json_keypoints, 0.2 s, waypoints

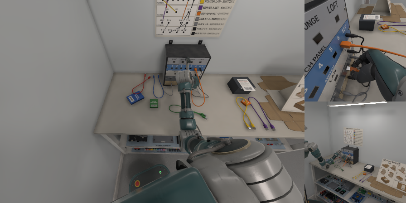R 544 -486 85, 61 -19 -77, -42 -90 -12, 0, tips 14 37 124, 16 59 126, 6 45 62, -10 43 56, -22 42 51. Base. Camera 118 -31 633, 53 -21 -82, -37 -93 0
{"arm": {"points": [470.7, -463.6, 177.5, 548.1, -477.1, 86.3, 539.7, -495.1, 84.0], "thumb": [13.8, 37.5, 123.7], "index": [16.3, 59.3, 125.6], "middle": [6.4, 44.7, 62.4], "ring": [-10.3, 42.9, 55.8], "little": [-22.1, 42.0, 50.8]}, "base": [0.0, 0.0, 0.000]}

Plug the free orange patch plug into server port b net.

{"arm": {"points": [465.8, -461.2, 177.0, 543.5, -474.7, 86.0, 535.1, -492.7, 83.7], "thumb": [19.7, 68.1, 108.8], "index": [21.8, 26.3, 108.5], "middle": [6.3, 44.3, 62.9], "ring": [-10.4, 43.2, 55.6], "little": [-21.6, 41.7, 51.0]}}
